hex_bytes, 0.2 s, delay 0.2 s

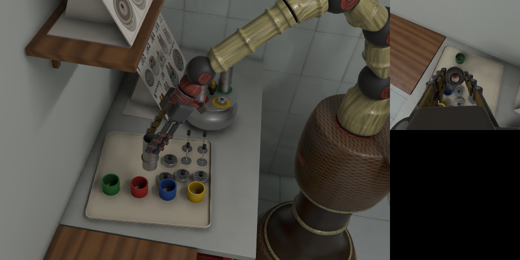R -44 937 913, -46 87 -17, -35 0 94, 46. Camera 1168, 6 69 72, 100 -9 0

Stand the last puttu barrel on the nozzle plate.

66A9376B1800800800B8B
